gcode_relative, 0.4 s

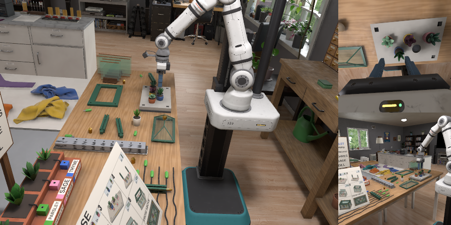R -43 -399 141, 0 -1 -100, -100 1 0, 54. Base. Camera 1294 -432 733, -86 6 -50, 3 100 8

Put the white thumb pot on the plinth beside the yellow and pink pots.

G91 G1 X71.0 Y-34.5 Z6.3 A-0.1 B0.2 C1.6 S53.6
